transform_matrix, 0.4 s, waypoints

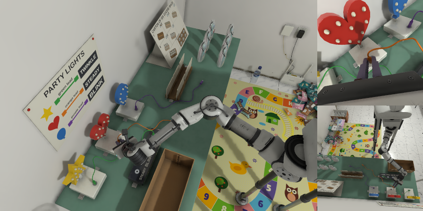R 956 8 95, 62 -45 -65, -59 -81 -1, 11. Base. Camera 630 452 1105, 16 -57 -80, -96 -28 0
matrix: 0.520 -0.589 0.618 0.956 -0.384 -0.808 -0.447 0.008 0.763 -0.005 -0.646 0.095; gripper: 0.011
base: 0.000 0.000 0.000

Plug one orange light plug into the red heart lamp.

matrix: 0.525 -0.582 0.620 0.977 -0.386 -0.813 -0.436 -0.010 0.758 -0.011 -0.652 0.073; gripper: 0.000
